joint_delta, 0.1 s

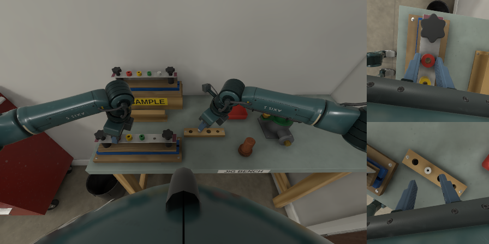R joints 69 35 -85 97 -114 67 18, 506 -89 87, 24 24 -94, 71 -70 0, 44. L joints 65 43 -79 106 -121 107 145, 435 241 102, 3 35 -94, 100 -9 0, 29. Torso joints 490. Base. Head 0 49. Camera 107 0 555, 66 0 -75, 0 -100 0

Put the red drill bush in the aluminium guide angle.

L500500500500500500500510 B500500500 E501500
